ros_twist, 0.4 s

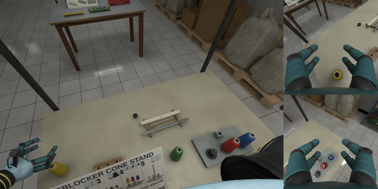R 180 -611 395, 46 -59 -66, -79 -62 0, 55, tips 19 -36 131, 19 36 131, -19 36 131, -19 -36 131. L 422 272 225, 71 -44 -55, -63 -75 -20, 62, tips 19 39 131, 19 -39 131, -19 -39 131, -19 39 131. Base. Camera 122 -27 783, 59 -22 -78, -35 -94 0

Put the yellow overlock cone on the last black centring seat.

right_twist: {linear: {x: -0.002, y: 0.001, z: 0.001}, angular: {x: 0.00, y: 0.00, z: 0.00}}
right_gripper: {position: 0.056}
right_thumb: {thumb_x: 0.000, thumb_y: 0.000, thumb_z: 0.000}
right_index: {index_x: 0.000, index_y: 0.000, index_z: 0.000}
right_middle: {middle_x: 0.000, middle_y: 0.000, middle_z: 0.000}
right_ring: {ring_x: 0.000, ring_y: 0.000, ring_z: 0.000}
left_twist: {linear: {x: -0.106, y: 0.067, z: -0.128}, angular: {x: -0.18, y: 0.37, z: 0.25}}
left_gripper: {position: 0.062}
left_thumb: {thumb_x: 0.000, thumb_y: 0.000, thumb_z: 0.000}
left_index: {index_x: 0.000, index_y: 0.000, index_z: 0.000}
left_middle: {middle_x: 0.000, middle_y: 0.000, middle_z: 0.000}
left_ring: {ring_x: 0.000, ring_y: 0.000, ring_z: 0.000}
cmd_vel: {linear: {x: 0.000, y: 0.000}, angular: {z: 0.000}}
